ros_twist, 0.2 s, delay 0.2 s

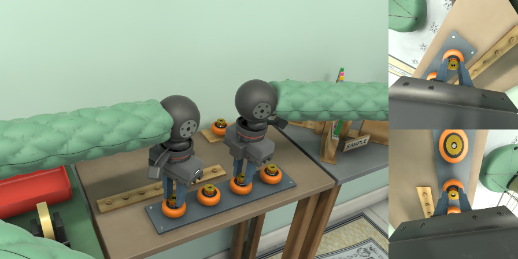R 596 155 55, 0 0 -100, -81 -59 0, 24. L 528 323 55, -1 0 -100, 69 73 0, 24. Camera -78 365 667, 81 -10 -57, -9 -99 6

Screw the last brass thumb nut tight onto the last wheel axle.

right_twist: {linear: {x: 0.000, y: 0.000, z: 0.000}, angular: {x: -0.03, y: -0.02, z: -0.02}}
right_gripper: {position: 0.039}
left_twist: {linear: {x: 0.000, y: 0.000, z: -0.002}, angular: {x: 0.00, y: 0.00, z: 0.00}}
left_gripper: {position: 0.039}
